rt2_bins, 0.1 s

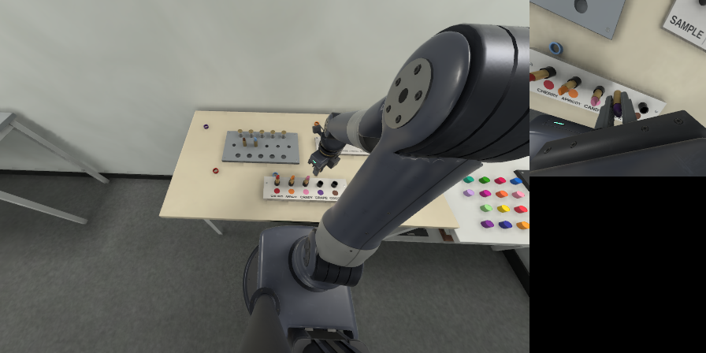R 372 -34 93, 0 0 -100, 64 -77 0, 14. Base. Camera 7 156 664, 50 2 -87, 4 -100 0

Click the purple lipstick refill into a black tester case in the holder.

0 122 123 126 128 128 142 254 128 128 128
